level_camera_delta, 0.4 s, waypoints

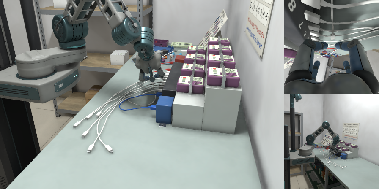R 36 393 1043, 12 72 69, -81 -33 48, 83, tips 0 -29 157, 28 0 157, 0 73 158, -73 0 158. Base. Camera 1276, 0 44 90, 100 1 0

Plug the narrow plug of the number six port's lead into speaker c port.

R505534492498502496499t500500500i500500500m500500500r500500500
